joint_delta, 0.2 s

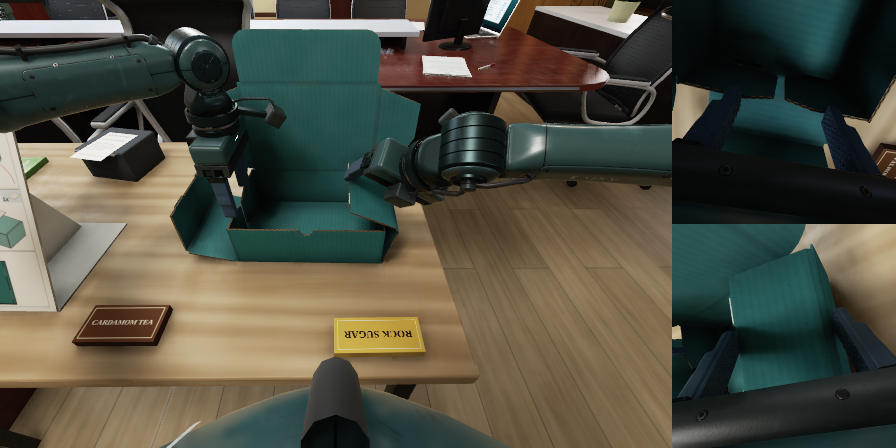R joints 98 43 -99 119 -126 55 -78, 514 -67 100, 63 36 -68, -3 -87 -49, 85. L joints 102 36 -98 89 100 -89 -39, 507 170 87, 1 1 -100, -100 2 -1, 73. Torso joints 265. Base. Head 0 44. Camera 109 -1 397, 72 0 -69, 0 -100 0

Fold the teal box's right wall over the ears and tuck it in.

R530425464466526580468490 L492498495496498505497501 B500500500 E501500
